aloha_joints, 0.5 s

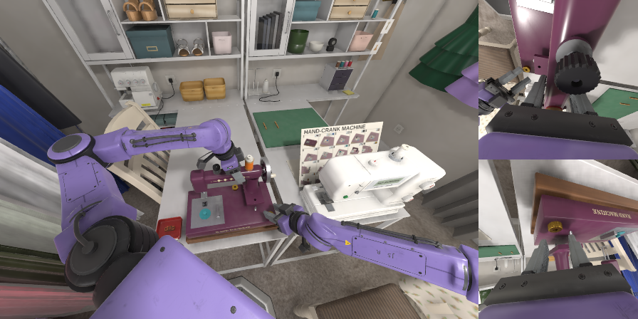R joints 96 29 60 120 30 30 -131, 413 76 133, 27 68 -69, -93 37 0, 40. L joints 99 80 85 131 -63 -85 26, 432 233 240, 22 -26 -94, 76 65 0, 46. Torso joints 761. Base. Camera 121 44 716, 58 35 -74, 52 -85 0
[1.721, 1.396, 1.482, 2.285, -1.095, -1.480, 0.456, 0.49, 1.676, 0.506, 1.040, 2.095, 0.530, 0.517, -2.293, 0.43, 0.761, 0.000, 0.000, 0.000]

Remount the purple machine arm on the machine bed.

[1.734, 1.408, 1.478, 2.361, -1.106, -1.482, 0.520, 0.39, 1.673, 0.510, 1.042, 2.101, 0.520, 0.522, -2.291, 0.43, 0.762, 0.000, 0.000, 0.000]
